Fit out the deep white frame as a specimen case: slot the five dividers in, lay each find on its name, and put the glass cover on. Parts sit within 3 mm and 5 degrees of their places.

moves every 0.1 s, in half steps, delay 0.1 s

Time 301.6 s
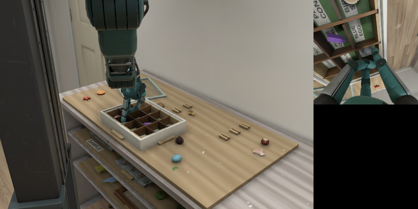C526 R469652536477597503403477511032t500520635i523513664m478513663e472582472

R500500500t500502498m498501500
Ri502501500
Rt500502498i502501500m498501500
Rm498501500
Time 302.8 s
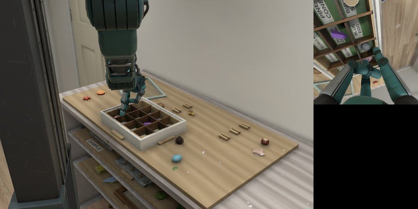C526 R469645536477597502403477511041t500529611i528516664m479512663e472583471

Ri509505500m493504501
Ri509505499m493504500
Ri509505499m493504500
Ri511506499m493504500
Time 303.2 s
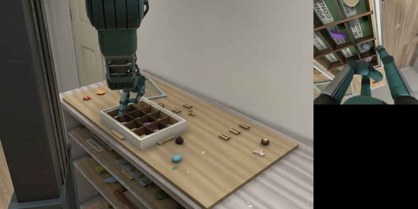C526 R469645536477597502403477511053t500530607i537521664m472516664e472583471

Ri513508498
Ri507504498m493504500
Ri507504498m493504500
Ri507504497m493504500
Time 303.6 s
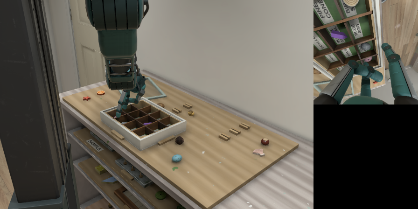C526 R469645536477597502403477511064t500530607i549528662m470517664e472583471

Rm493504500
Ri507504497m493504500
Ri507504497m493504500
Ri506504496m493504500
